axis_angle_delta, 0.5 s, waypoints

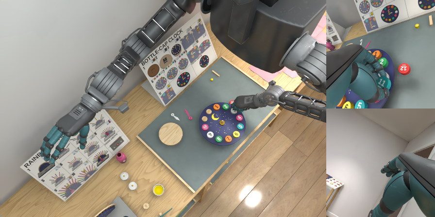R 747 -83 649, 72 16 -67, 67 6 74, 96, tips 15 -12 123, 21 106 124, 4 106 125, -13 107 122. L 54 83 84, 0 0 -100, -56 83 0, 23, tips 15 -28 124, 23 -66 125, 5 -67 125, -10 -42 56. Base. Camera 677 313 1439, -24 -34 -91, -71 70 -8

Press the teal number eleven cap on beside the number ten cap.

right position: 0.0 0.0 0.0; thumb: 0.0 0.0 0.0; index: 0.0 0.0 0.0; ring: 0.0 0.0 0.0
left position: 10.1 -6.5 -0.5; rotation: -0.01 -0.02 1.00 15.7; gripper: 0.9; thumb: 0.3 -2.9 -1.1; index: -0.2 1.6 -0.5; middle: 0.0 1.4 -0.5; ring: 0.0 0.0 0.0
base: 0.0 0.0 0.0
